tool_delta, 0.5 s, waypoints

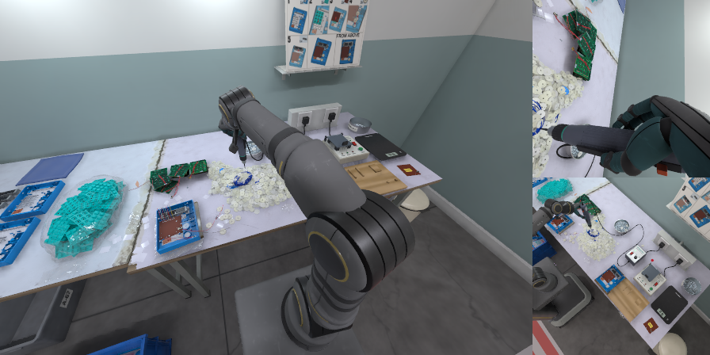R -90 313 507, 33 80 50, -84 0 55, 30, tips 12 16 105, 20 59 105, 4 59 105. Base. Head -17 45. Camera 573, 0 71 71, 100 0 0

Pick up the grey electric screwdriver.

R500500499500500500485t501527492i498486496m500487495 B500500500
